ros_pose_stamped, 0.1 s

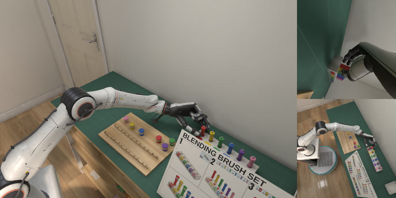R 880 -53 65, 15 -93 -33, 99 16 -1, 28, tips 21 42 177, 33 91 178, 9 91 178, -14 58 91, -30 56 80. Camera 307 -573 856, 37 69 -62, 86 -50 -4
pose: {position: {x: 0.8798, y: -0.0527, z: 0.0654}, orientation: {x: 0.527, y: 0.623, z: -0.377, w: 0.438}}
gripper: {position: 0.0282}
thumb: {thumb_x: 0.0214, thumb_y: 0.0415, thumb_z: 0.1766}
index: {index_x: 0.0335, index_y: 0.0910, index_z: 0.1784}
middle: {middle_x: 0.0085, middle_y: 0.0911, middle_z: 0.1783}
ring: {ring_x: -0.0139, ring_y: 0.0582, ring_z: 0.0906}
little: {little_x: -0.0305, little_y: 0.0559, little_z: 0.0804}

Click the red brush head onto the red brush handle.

pose: {position: {x: 0.8797, y: -0.0528, z: 0.0655}, orientation: {x: 0.527, y: 0.623, z: -0.377, w: 0.438}}
gripper: {position: 0.0284}
thumb: {thumb_x: 0.0213, thumb_y: 0.0418, thumb_z: 0.1766}
index: {index_x: 0.0335, index_y: 0.0920, index_z: 0.1784}
middle: {middle_x: 0.0086, middle_y: 0.0921, middle_z: 0.1783}
ring: {ring_x: -0.0139, ring_y: 0.0571, ring_z: 0.0932}
little: {little_x: -0.0303, little_y: 0.0558, little_z: 0.0838}
